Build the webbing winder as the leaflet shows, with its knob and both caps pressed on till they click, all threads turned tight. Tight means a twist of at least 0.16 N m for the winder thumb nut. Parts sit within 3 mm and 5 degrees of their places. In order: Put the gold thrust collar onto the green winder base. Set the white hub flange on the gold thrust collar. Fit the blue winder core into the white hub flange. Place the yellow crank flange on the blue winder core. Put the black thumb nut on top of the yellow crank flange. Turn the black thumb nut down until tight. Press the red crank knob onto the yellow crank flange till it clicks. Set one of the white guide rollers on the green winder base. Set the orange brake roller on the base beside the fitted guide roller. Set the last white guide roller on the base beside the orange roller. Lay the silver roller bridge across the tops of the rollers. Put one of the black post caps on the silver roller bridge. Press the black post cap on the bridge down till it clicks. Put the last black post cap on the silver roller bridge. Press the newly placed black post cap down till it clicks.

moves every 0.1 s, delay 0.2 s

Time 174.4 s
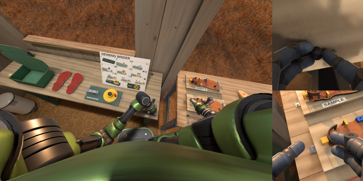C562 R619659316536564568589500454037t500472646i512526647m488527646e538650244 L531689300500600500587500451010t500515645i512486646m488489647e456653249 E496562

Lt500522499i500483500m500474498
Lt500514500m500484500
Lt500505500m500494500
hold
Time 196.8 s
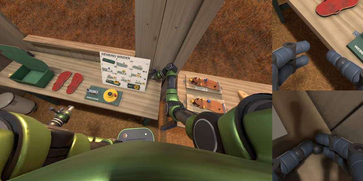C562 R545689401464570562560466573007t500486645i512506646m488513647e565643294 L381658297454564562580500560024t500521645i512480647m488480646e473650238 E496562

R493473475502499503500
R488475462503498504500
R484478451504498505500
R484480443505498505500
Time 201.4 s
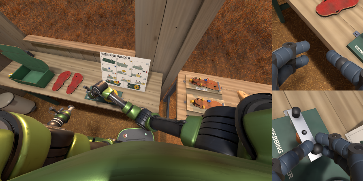C562 R417671343460570559554466577006t500486645i512505646m488513647e520640277 L381658298454564562580500560024t500521645i512480647m488480646e473650239 E496562

R502507500
R501507499
R501506499
R501504499
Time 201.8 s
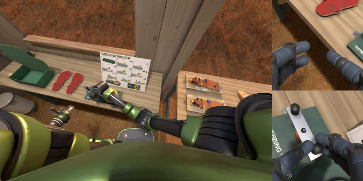C562 R417673343460570559554466577006t500486645i512505646m488513647e521640277 L381658298454564562580500560024t500521645i512480647m488480646e473650239 E496562

hold
R501500499
hold
hold
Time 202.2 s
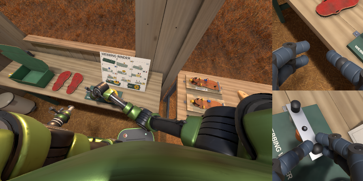C562 R417675343460570559554466577006t500486645i512505646m488512647e521640277 L381658298454564562580500560024t500521645i512480647m488480646e473650239 E496562

Rt500501499m500498499
Rt500499500m500499500
Rt500498500i500502500m500501500
Rt500497500i500503500m500503500
Rt500496500i500505500m500504500
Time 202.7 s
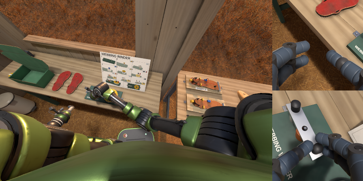C562 R417675343460570559554466577007t500485645i512505646m488513647e521640277 L381658298454564562580500560024t500521645i512480647m488480646e473650239 E496562

Rt500496500m500504500
Rt500496500
hold
Rt500497501i500501500
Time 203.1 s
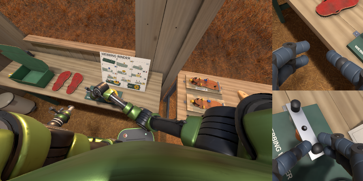C562 R417675343460570559554466577013t500482645i512509646m488516647e521640277 L381658298454564562580500560024t500521645i512480647m488480646e473650239 E496562

R501499499t500497501
R501495499t500500501i500505500
R501489499t500503500i500506501
R501486500499501499500m500499500
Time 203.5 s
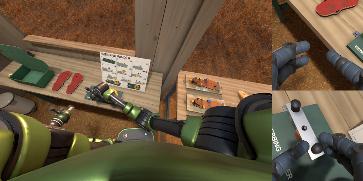C562 R417675343460571559554466577018t500479646i512511646m488518647e521640277 L381658298454564562580500560024t500521645i512480647m488480646e473650239 E496562

R501488500497503498500
R501493501494505497500m500499499
R502496501492507496500
R502498501490508496500
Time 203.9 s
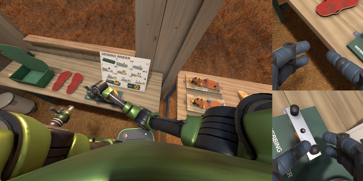C562 R417672343463572558555467576018t500482646i512516647m488517647e520640277 L381658298454564562580500560024t500521645i512480647m488480646e473650239 E496562

R502497501490508495500
R502499501489508495500
R502498501489508495500
R503498501489508496500
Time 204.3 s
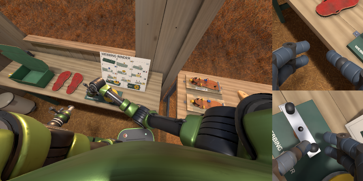C562 R418671343472580553561472575017t500482646i512516647m488517646e516637280 L381658298454564562580500560024t500521645i512480647m488480646e473650239 E496562

R503498501489508496500
R502498502489507496500
R502498502488507496500
R502498502488507496500
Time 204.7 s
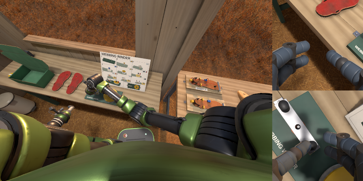C562 R419671344481588544566479572017t500482646i512516647m488517646e512633284 L381658298454564562580500560024t500521645i512480647m488480646e473650239 E496562

R503499502488507496500
R503499502488507496500
R503498502488507497500
R503498502488507497500
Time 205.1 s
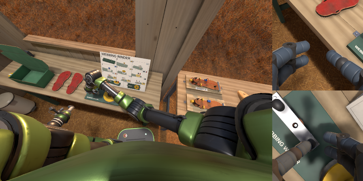C562 R419671344489594532571485569017t500482646i512516647m488517646e508628288 L381658298454564562580500560024t500521645i512480647m488480646e473650238 E496562

R503498502488507497500
R503498502487506497500
R503499502487506497500
R503499502487506498500
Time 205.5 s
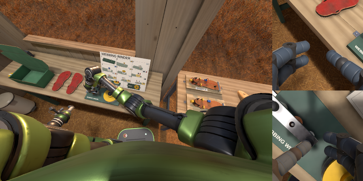C562 R420671345495598518576492564017t500482646i512516647m488517646e505622293 L381658297454564562580500560024t500521645i512480647m488480646e473650238 E496562

R503499502488506498500
R503500501490504499500
R502502500
R501506499498501500500
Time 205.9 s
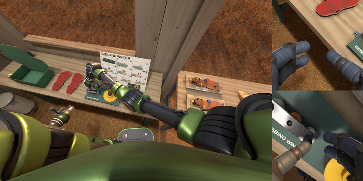C562 R421671346499600503581499559017t500482646i512516647m488517646e503616298 L382658297454564562580500560024t500521645i512480647m488480646e474650238 E496562

R501510499
R502513499
R502517500
R503518500t500498501
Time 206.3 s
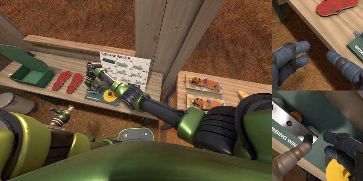C562 R420672346499600500581501558016t500483645i512516647m488517646e501613301 L381658298454564562580500560024t500521645i512480647m488480646e473650239 E496562

Rt500496502
R505513501t500495503
R505507501t500494504
R505502501t500493504
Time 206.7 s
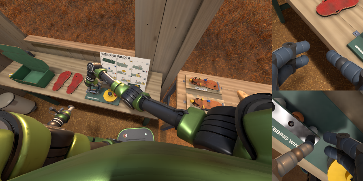C561 R419673346498600499581502558014t500486643i512516647m488517646e501612302 L381658298454564562580500560024t500521645i512480647m488480646e473650240 E496562

R504497501t500494504
R500495498t500494503
R493495493
R489498490
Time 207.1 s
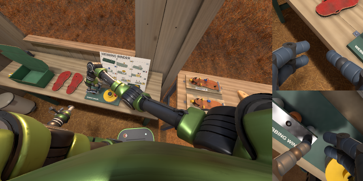C562 R421672346499600499581501558018t500481646i512516647m488517646e502613301 L381658298454564562580500560024t500521645i512480647m488480646e473650239 E496562

R490503491t500502499
R494509494t500504498
R498513496
R500512498
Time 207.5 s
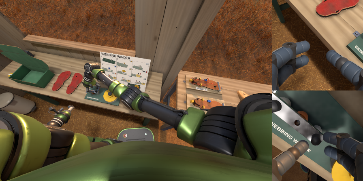C562 R418672343500600500581500558021t500479647i512516647m488517646e500612300 L382658297454564562580500560024t500521645i512480647m488480646e474650239 E496562

R501507499500500500500
hold
hold
hold
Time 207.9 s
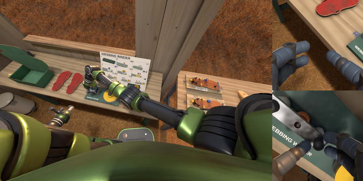C562 R417676343500600500581500558018t500481645i512516647m488517646e499611300 L382658297454564562580500560024t500521645i512480647m488480646e474650238 E496562

Rt500505500i500495500m500496500
hold
Rt500505500i500495500m500496500
Rt500505500i500494500m500496500
Rt500500499i500494500m500496500
Rt500499500i500497500m500496501
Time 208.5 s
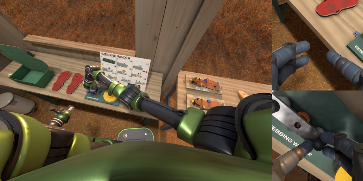C562 R417676343500600500581500558010t500485646i512512647m488513646e499611300 L382658297454564562580500560024t500521645i512480647m488480646e474650238 E496562

Rt500503499i500498499m500499500
Rt500507498i500497498m500498499
Rt500511496i500494497m500496497
Rt500511496i500493497m500495497
hold
R502497499t500509497m500495498
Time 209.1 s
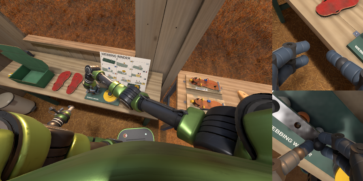C562 R417676343500600500581500558006t500487645i512510647m488511646e499611300 L382658297454564562580500560024t500521645i512480647m488480646e474650238 E496562

hold
hold
R501497499
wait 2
Rt500506498i500494498m500496499
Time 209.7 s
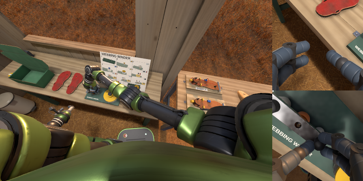C562 R417676343500600500581500558005t500488645i512510647m488511646e499611300 L382658297454564562580500560024t500521645i512480647m488480646e474650238 E496562

R502498499t500502499i500498499m500499499
Rt500499500i500501500m500501500
R502498499t500498500i500502500m500502500
R501497499t500497500i500503500m500504500
R501496499t500496500i500504500m500505500
R501488499t500488499i500514499m500512500
R502479499t500481499i500520499m500519500
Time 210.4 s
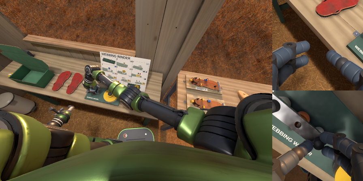C562 R417676343500600500581500558011t500484646i512512647m488513646e499611300 L382658297454564562580500560024t500521645i512480647m488480646e474650238 E496562

R503467498503499502500t500484500
R505459497506498504500m500511500
R508454494510495507500t500497500i500505500
R511454492513494510500
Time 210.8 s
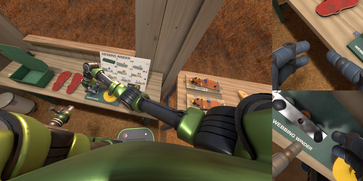C562 R417668343499600502581500559045t500467645i512530646m488530646e500612299 L382658297454564562580500560024t500521645i512480647m488480646e474650238 E496562

R514459491514493511500
R514464491515493512500
R514469492515492513500
R514472492515492514500
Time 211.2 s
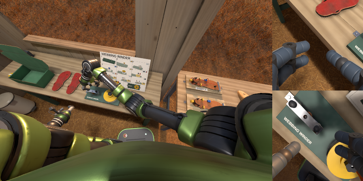C562 R420653341486598516577500564049t500466645i512533646m488533646e506623294 L381658297454564562580500560024t500521645i512480647m488480646e473650239 E496562

R514474492515492514500
R514476492514493514500
R513479492513493513500
R512482493512494512500
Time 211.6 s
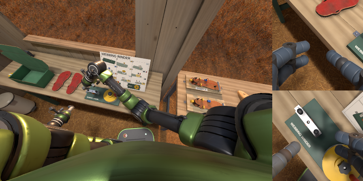C562 R424643339468590531570501571049t500466645i512533646m488533646e514632288 L381658298454564562580500560024t500521645i512480647m488480646e473650238 E496562

R509486494510495510500
R507489496507496508500
R505493497504497505500
hold
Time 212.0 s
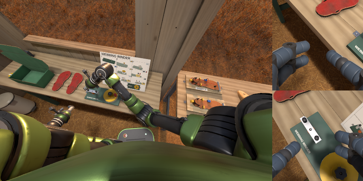C562 R427637337454579539565500576049t500466645i512533646m488533646e521638283 L381658298454564562580500560024t500521645i512480647m488480646e473650239 E496562

hold
hold
hold
hold
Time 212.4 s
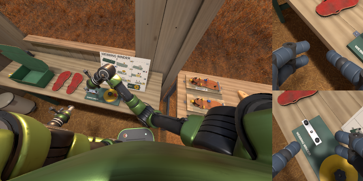C562 R428636337450577540563500577049t500466645i512533646m488533646e523640282 L381658298454564562580500560024t500521645i512480647m488480646e473650239 E496562

hold
hold
hold
hold
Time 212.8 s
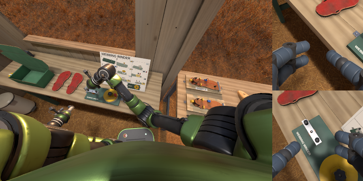C562 R428636337450577540563500577049t500466645i512533646m488533646e523640282 L381658298454564562580500560024t500521645i512480647m488480646e473650239 E496562

hold
hold
hold
hold
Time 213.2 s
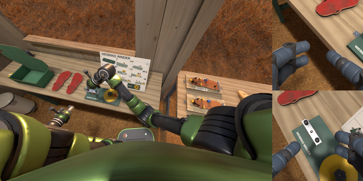C562 R428636337450577540563500577049t500466645i512533646m488533646e523640282 L381658298454564562580500560024t500521645i512480647m488480646e473650239 E496562

done
